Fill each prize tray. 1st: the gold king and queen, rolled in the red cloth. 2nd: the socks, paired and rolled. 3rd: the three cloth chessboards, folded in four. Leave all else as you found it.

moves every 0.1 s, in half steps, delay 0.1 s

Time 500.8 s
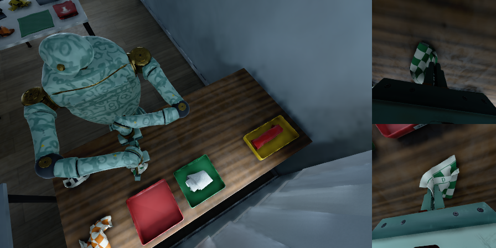C565 R438727299495599512408500461005e371657280 L428727321508598482592500540004e491683355

R476450474498512498500 L485452479496512497500
R478450472496514497500 L487452480496514497500
R478452472496514497500 L489452480496514497500
R482456473496516497500 L495456479494518497500
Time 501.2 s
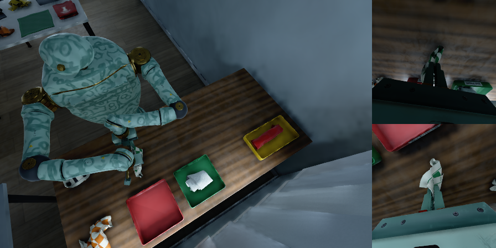C565 R433716293498599511405502469005e363651277 L426717316508597478595499531004e489674350

R489464472495524495500 L508464479495524495500e502494500
R495470471493530493500 L520472479493530493500
R497474469493534493500 L524476478493532491500
R497474471493534493500 L524476476491532490500
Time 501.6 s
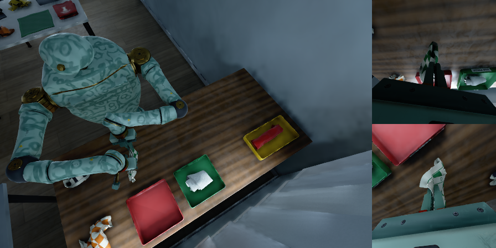C565 R432709287505600507401505489005e357648275 L429710311508596472599495511004e490674351

R497474471493532491500 L527474474491532490500
R496476473491532490500 L527476474494532489500e508514512
R496476473494534489500 L527476474494534489500e505516509
R498478473494532489500 L527478472494532489500e505518509
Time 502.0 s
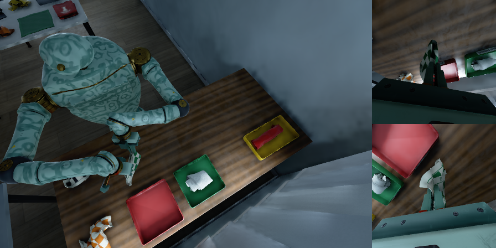C565 R431705282512599501401512510005e353646275 L433706306507594467599489490004e492675353

R503486472492530488500 L530486467492530487500
R507492469490530486500 L532494465490530484500
R507498471492530487500 L535496463490530484500
R507498471492528487500 L533496463490528484500
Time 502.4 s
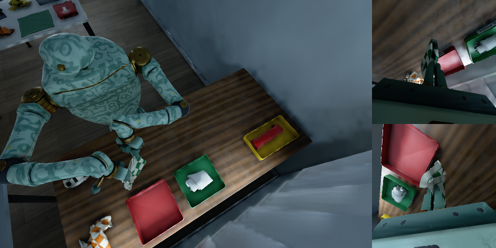C565 R432702275521597491409523533005e348647274 L440703297508591459591477466004e492682355

R507496471492528485500 L533498461490528484500e490538511
R507496473492528485500 L533498461493528483500e487538508
R509496473493528483500 L535496461493526483500
R509496473493528483500 L533496461493526481500
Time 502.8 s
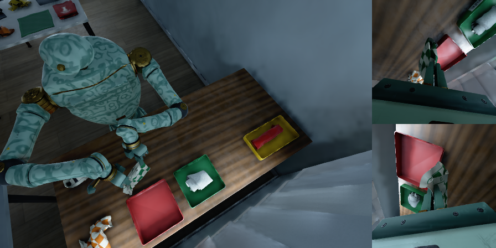C565 R434701268530593480421536550005e345649273 L447702289509588453579465450004e490688357

R508496475493526483500 L531496459491528480500
R511498473493524483500 L532498457491526480500
R515500470493522483500 L534502457491520480500
R518502466491518482500 L534504455489516482500
